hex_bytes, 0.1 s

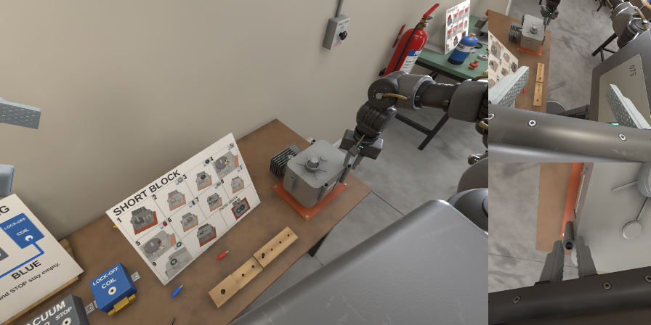R 361 630 519, 0 100 -1, -89 0 45, 18. L -192 139 140, 78 57 26, 47 -26 -84, 110. Base. Camera 804, 0 77 64, 100 0 0

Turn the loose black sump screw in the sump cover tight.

8097FE802809804512D6D800800800800800800000800800800
